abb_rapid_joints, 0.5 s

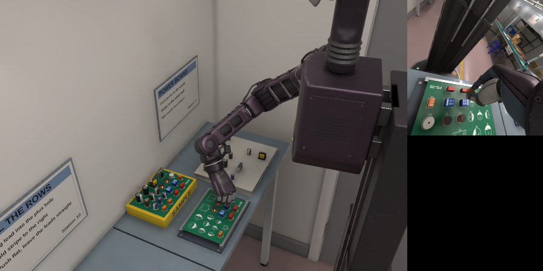R joints 41 35 -79 92 88 -73 -94, 312 -69 881, 0 0 -100, -79 61 0, 0, tips 15 31 104, 14 47 105, 5 38 53, -8 36 47, -18 35 43. Torso joints 838. Base. Camera 63 790 1792, 28 -76 -59, -94 -33 -3
MoveAbsJ [41.0,35.1,-79.0,92.1,87.6,-72.9,-94.4], vmax, fine, tool0;
g_MoveTo 0.0;
Set_thumb [15.5,30.8,104.1];
Set_index [14.5,46.8,105.3];
Set_middle [5.2,37.9,53.0];
Set_ring [-8.2,35.8,46.7];
Set_little [-18.3,34.8,43.1];
Set_torso [838.5];
Set_base [0.0,0.0,0.0];

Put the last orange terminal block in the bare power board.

MoveAbsJ [53.9,17.1,-102.3,79.0,95.5,-73.9,-112.2], vmax, fine, tool0;
Set_thumb [17.5,52.9,94.7];
Set_index [17.5,25.3,94.3];
Set_middle [5.2,37.4,53.2];
Set_ring [-8.3,36.0,46.5];
Set_little [-17.8,34.1,43.7];
